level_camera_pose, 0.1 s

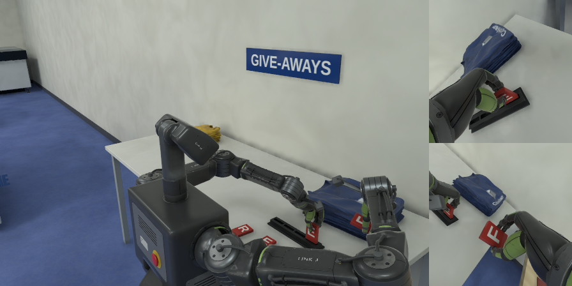R 441 598 910, -1 99 16, 62 -12 78, 45, tips 15 19 124, 24 78 125, 6 78 125, -10 43 56, -22 41 51. L 340 748 1121, 2 100 3, -81 3 -58, 6, tips 15 -37 123, 23 -58 124, 5 -59 124, -10 -43 56, -22 -41 51. Base. Camera 828, -1 34 94, 100 3 0
R610650478499599516562488578045t500500500i500500500m500500500r500500500l500500500 L585687530502600503419503442006t500500500i500500500m500500500r500500500l500500500 B500500500

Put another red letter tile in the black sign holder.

R610650478499599516562488578030t502521495i499490499m500489498r500499501 L585687530502600503419503442000t503478491i498514494m500510496l501501501
